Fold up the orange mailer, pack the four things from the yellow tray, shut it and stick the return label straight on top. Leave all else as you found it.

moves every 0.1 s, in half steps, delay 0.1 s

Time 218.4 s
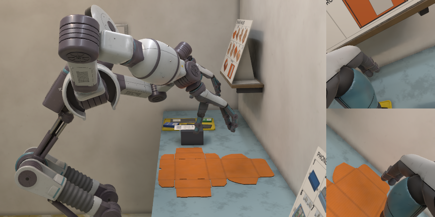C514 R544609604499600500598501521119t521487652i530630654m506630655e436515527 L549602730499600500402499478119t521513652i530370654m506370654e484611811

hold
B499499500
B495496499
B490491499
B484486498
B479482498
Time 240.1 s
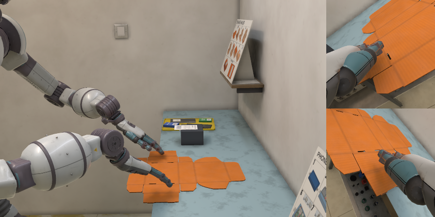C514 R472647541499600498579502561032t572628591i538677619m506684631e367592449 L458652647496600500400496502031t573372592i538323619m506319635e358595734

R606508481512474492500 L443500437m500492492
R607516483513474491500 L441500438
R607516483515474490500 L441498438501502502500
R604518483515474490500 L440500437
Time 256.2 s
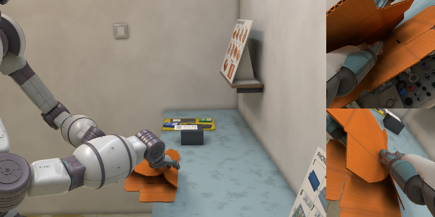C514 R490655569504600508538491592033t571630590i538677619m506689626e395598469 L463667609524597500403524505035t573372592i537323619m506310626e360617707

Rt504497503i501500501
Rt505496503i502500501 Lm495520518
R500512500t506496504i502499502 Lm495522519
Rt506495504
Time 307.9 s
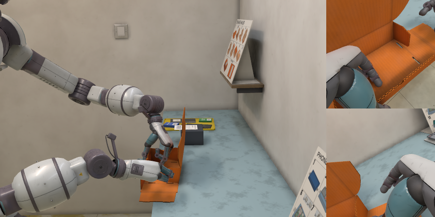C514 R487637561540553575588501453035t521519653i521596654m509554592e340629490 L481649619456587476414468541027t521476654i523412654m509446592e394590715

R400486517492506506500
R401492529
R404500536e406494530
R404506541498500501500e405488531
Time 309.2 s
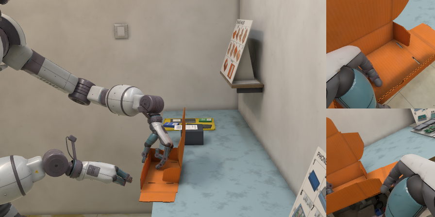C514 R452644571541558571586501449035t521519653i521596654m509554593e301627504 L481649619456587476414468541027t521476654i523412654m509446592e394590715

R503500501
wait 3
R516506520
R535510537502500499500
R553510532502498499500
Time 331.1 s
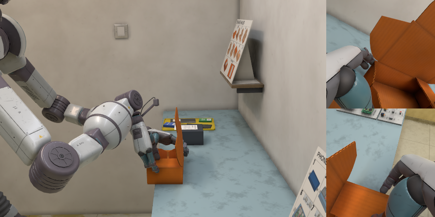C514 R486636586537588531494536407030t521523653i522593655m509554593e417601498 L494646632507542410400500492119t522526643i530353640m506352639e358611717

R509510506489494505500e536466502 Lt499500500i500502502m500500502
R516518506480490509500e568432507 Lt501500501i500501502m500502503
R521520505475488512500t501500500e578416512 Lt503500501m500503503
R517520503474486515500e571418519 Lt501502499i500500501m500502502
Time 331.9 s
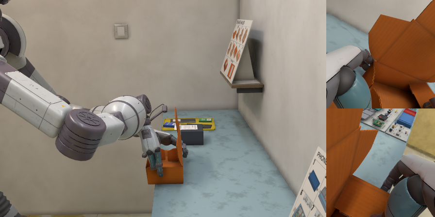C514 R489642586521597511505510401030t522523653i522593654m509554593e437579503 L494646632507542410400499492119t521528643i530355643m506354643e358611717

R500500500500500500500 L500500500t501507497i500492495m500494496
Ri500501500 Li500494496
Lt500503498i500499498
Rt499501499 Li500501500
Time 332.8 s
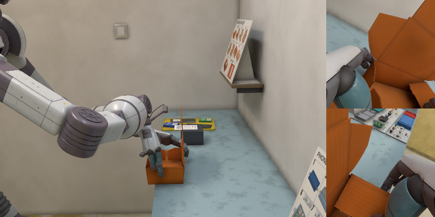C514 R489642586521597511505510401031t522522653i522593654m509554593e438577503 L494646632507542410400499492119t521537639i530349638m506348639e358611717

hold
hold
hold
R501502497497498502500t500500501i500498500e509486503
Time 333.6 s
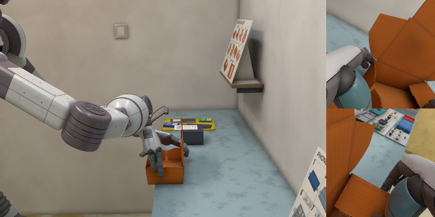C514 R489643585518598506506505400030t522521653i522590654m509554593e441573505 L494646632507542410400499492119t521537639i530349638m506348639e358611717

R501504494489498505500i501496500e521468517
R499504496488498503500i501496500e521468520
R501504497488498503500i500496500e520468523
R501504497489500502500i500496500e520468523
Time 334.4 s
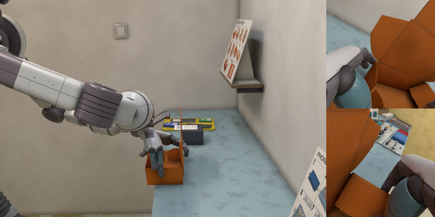C514 R489644583514599491508489401027t522520653i523581655m509554593e449560513 L494646632507542410400499492119t521537639i530349638m506348639e358611717

Rt500508500m500500498
Rt500509500i500496499m500500497
Rt500508499i501494499m500500497
R500500500t500508499i501492498m500500497
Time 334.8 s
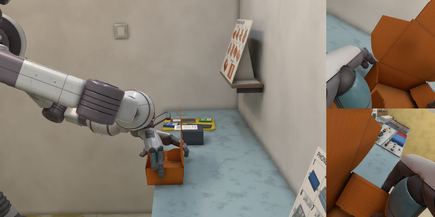C514 R489644583513598489508488401022t522525653i523580655m509554590e450559514 L494646632507542410400499492119t521537639i530349638m506348639e358611717

Rt500508499i501490498m500500497
R497500499t500509499i501490498m500500496
Rt500509499i501491498m500500496
Rt501510498i502491498m500500496
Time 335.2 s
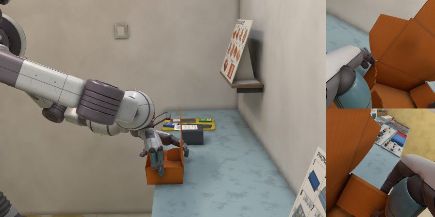C514 R488644583513598489508487401015t522529653i524574654m509554586e450559514 L494646632507542410400499492119t521537639i530349638m506348639e358611717

R500498500t501510498i502491498m500500496
Ri501491498m500500496
Rt500508499
Rt500508499i501492498m500501498
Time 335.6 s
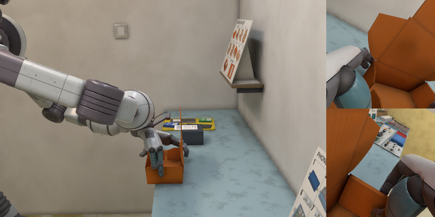C514 R488644583513598489508487401009t522533652i524571654m509555581e450559514 L494646632507542410400499492119t521537638i530349638m506348639e358611717

Rt500508499i501492498m500501498
R500502500503500501500t500509499i501491498
R501502497510502500500t501509498
R501502497517502500500t501510498i502490497
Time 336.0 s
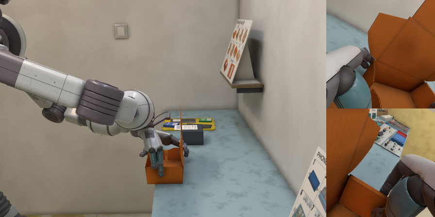C514 R488644583513599490508489401008t522535653i524570654m509556579e450559514 L494646632507542410400499492119t521537638i530349638m506348639e358611717

R501504494520502501500i502489497e490496461
R502504496518500502500t501511498
R503504498511500502500t501514497i502487496
Rt501517495i502485494 Lt501499500
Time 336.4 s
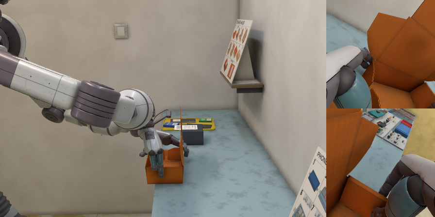C514 R489644582512599502507501400007t522535653i525568654m509556579e448558507 L494646632507542410400499492119t521537638i530349638m506348639e358611717

R501504502t502519494i503483493
Rt502521493i503481492 Lt501499500
Rt503523493i504479491
R500504500502500499500
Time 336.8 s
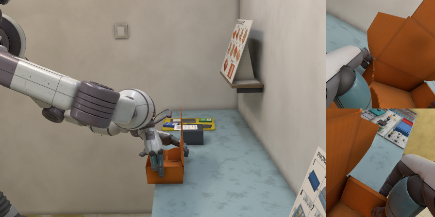C514 R489644582512599503507502400005t522536653i525568654m509556579e448558506 L494646632507542410400499493119t521537638i530349638m506348639e358611717

R502504499507500500500
R502504499513498501500
R502504499516498502500
R502504499513498501500
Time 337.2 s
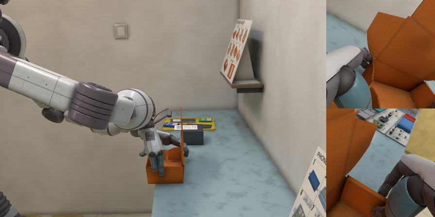C514 R489644582512599508507508401005t523536653i527568654m509556579e447559504 L494646632507542410400499492119t521537638i530348638m506348639e358611717

hold
hold
hold
Li501500501
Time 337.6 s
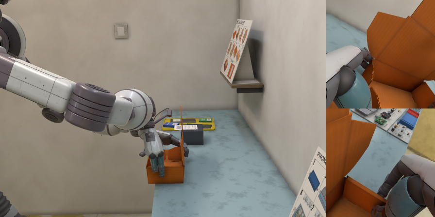C514 R489644582512599512507512401002t523539652i527566654m509556579e446559501 L494646632507542410400499492119t521537638i530348638m506348639e358611717

hold
R499504503497500499500t502516495i501484494
R499508506486500500500t501514496i500486495 Li500502501
R498514508474498498500t501512497i500488496 Lt501500500
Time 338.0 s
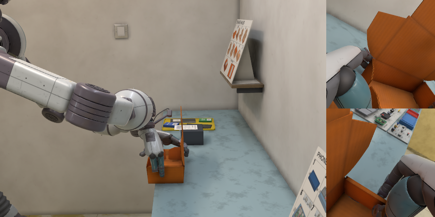C514 R489644582512599511506510401000t523540652i526565654m509556579e446559501 L494646632507542410400499492119t521537638i530347638m506348639e358611717

R497518509468498500500t502511497i501490497e520504569 Lt500501500
R497524509466498499500t502510497i501491497e519506574 Li500502501
R497526509466498499500t501508498e521498580 Lt500501500
R500522507472500497500t500507498i501491496e521484573
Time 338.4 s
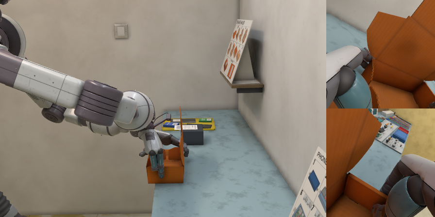C514 R489646583513599490508489401000t525542652i525566654m509556579e450559513 L494646632507542409400499492119t521538638i530348638m506348639e358611717

R501512504483500500500t499506499e514482546 Lt500499500i500502501
Rt498507498i502490496e505496521 Lt500499501
hold
Lt500499501
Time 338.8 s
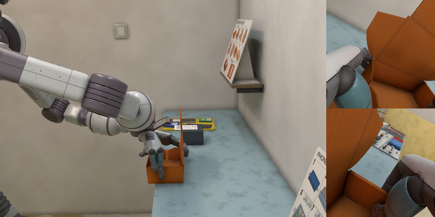C514 R488647583513597480508479403000t525542652i525566654m509557578e453556522 L494646632507542409400499492119t521537638i529348638m506348639e358611717

R500512500 Lt501500497i501499498m500497497
Lt501505493i501495494m500494494
Lt501508491i501492492m500493493
Lt501507492i501493493m500495495
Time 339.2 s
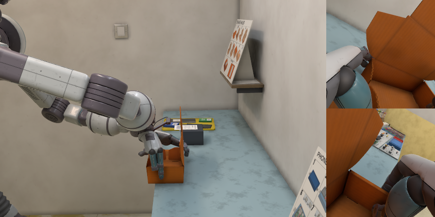C514 R488647583513597480508479403000t525542652i525567654m509557578e453556522 L494646632507542410400499492119t521541633i530345634m506343635e358611717

Li500497497
Lt500502498i499499500
R500512500499500498500 L503500508t501501499
R501508502502500499500 L504494524
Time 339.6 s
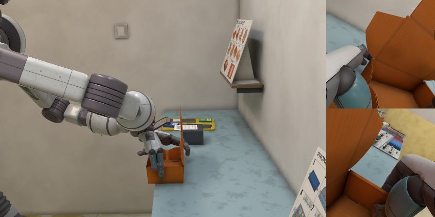C514 R488647583513597480508479402000t525541652i525566654m509556578e453556522 L494646632507542410400499492119t521544630i530340630m506340631e358611717

R502506503504498499500t498506499i501491497 L505488540t501500500
R504502502506498501500 L504484548
R504498502506498501500 L502478549
R504496502507498500500 L493466551500502500500
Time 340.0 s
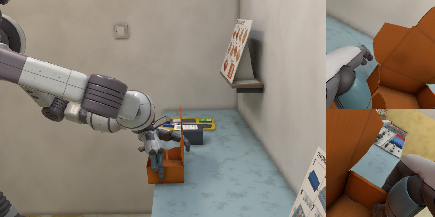C514 R489647584513598484509483402000t524542652i525567654m509556578e452556520 L494643640507542410400499492119t521544630i530340630m506340631e357610719

R502494503507498500500t499508498i502489496 L486450551
R501492502507498500500t499505499i501492498 L476438543
R500494500t499502500i501496499 L475440531e477464545
R500496500503500501500m500500501 L484464516e487476528
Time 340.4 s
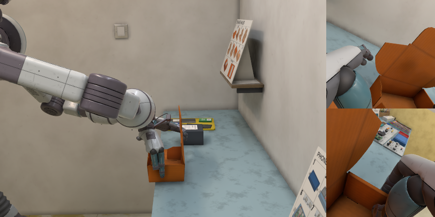C514 R489645584513599489510488401000t524541653i525566655m509556578e452555517 L491633649506543410400500493119t521544630i530340630m506340631e353605726

Rt499503499m500500502
Rt499504499i500495499m500500502
hold
hold
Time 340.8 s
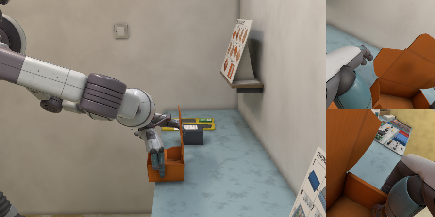C514 R489645584513599490510489401001t524540653i525567655m509556580e452555517 L490630650506542410400499493119t521544630i530340630m506340631e352602730

hold
Rt500505499m500499501 L498500501
hold
hold
L500500500
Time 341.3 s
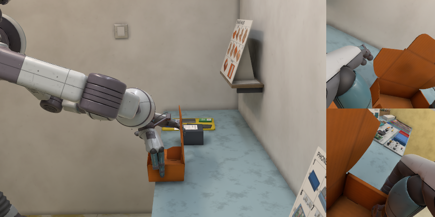C514 R489645584513599490510489401000t524540653i525566655m509555581e452555517 L490630651506542410400500493119t521544630i530340630m506340631e352602730

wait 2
Lt500499502i499503504m500505502
Lt502492509i497510511m500535509
Lt502483515i494518516m501580496
Lt499477517i494523516m502591467
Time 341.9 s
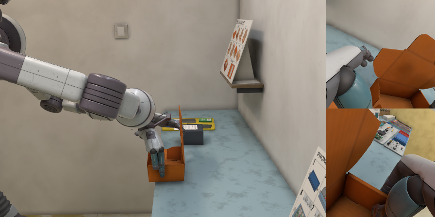C514 R489645584513599490510489401000t524540653i525566655m509555581e452555517 L490630651506542410400500493119t522542633i528343635m506352636e352602730

Lt501479513i496521512m502561458
Lt502487507i498514507
Lt499493503m501505489
Lm501503493
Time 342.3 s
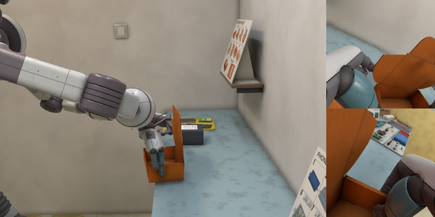C514 R489645584513599490510489401000t523540653i525566655m509555581e452555517 L490630651506542410400499493091t524517651i522368652m508443600e352602730

L499500503t498496501i500501500
L494496533t499494501i500503501
L483492572500496500500t500492501i500505501
L463488588502482499500t500491500i500507500
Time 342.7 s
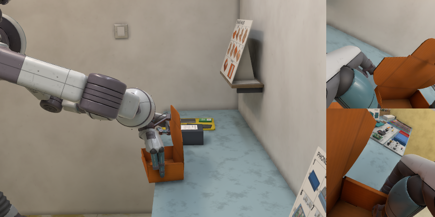C514 R489645584513599490510489401000t523540653i525566655m509555581e452555517 L490629653506542410400500493080t522511653i522375654m509446593e351601731

L442486578504466499500t500490500i500509500
L442488549504464499500t500490500i500509500
R498498497502502499500 L456490520503472498500t500489500i500509500
R499502496503502501500 L469496504502480499500t500489500i500510500
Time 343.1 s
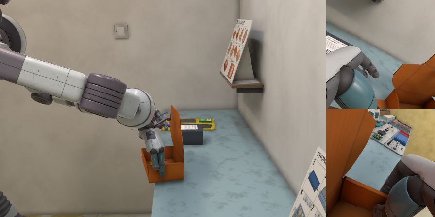C514 R489645585513599490510489401000t523540653i525566655m509555581e452555517 L481627669523545414403500474062t522498653i522386655m509446593e335591743

R502504496501504502500 L475498502500482500500t500489500i500511500
R500500500501504502500 L473498504500482500500t500489500i500511500e443546469
R497498499 L473496506502480499500t500489500i500511500e438560455
R496498498503504501500 L471496507503474498500t500498500i500503500e429576435
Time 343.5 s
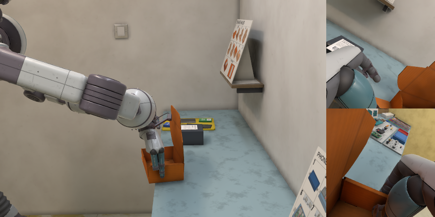C514 R489646584512599491508490401000t523540653i525566655m509555581e452555516 L476626670535545418408501461041t522484653i522399655m509446593e326592743

R497500495504506502500 L468500507504466499500t501491499i501510499m500500497e419598402
R498502494505506504500 L467506508504460499500t500501500i500502500m500499500e417608378
R498500494505506504500 L469508511504454499500t499498500m500500501e425606357
R498498497505508504500 L472512509506448498500i499498500e439602346
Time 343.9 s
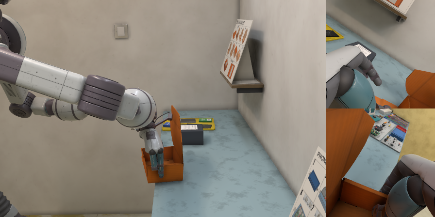C514 R489645583511599493504493400000t523540653i525566655m509555581e451556514 L470626672552547429418503442029t522476653i522409654m509446591e310609726

R497498495505508504500 L476514507507444500500e454594336
R496502493503510505500 L479518505507440500500e471582329
R498498494504508502500 L482516502507436500500e487568335
L484522501507436500500e503554351
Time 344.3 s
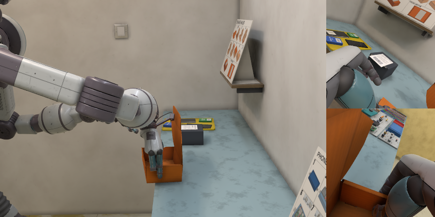C514 R488645583508600496499496400000t523540653i525566655m509555581e450556512 L465628676575549455445507416030t521477653i522407654m509446593e299627695

R499502498501502502500 L486522500509436499500e520542376
L488522501509436499500e538532406
L492516498506446498500e544522441
L499510498504468499500e534512472
